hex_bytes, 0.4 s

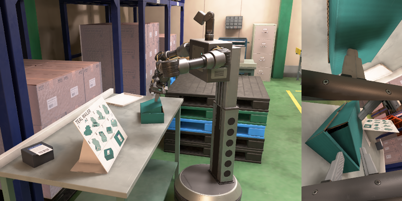R 12 622 2117, -14 29 -95, -31 -92 -24, 34. L 33 604 1963, -25 91 32, -97 -25 -6, 0. Base. Camera 1589, 0 30 95, 100 1 0

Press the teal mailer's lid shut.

7F87F97E1800800800B15800800800800800800FF0800800800
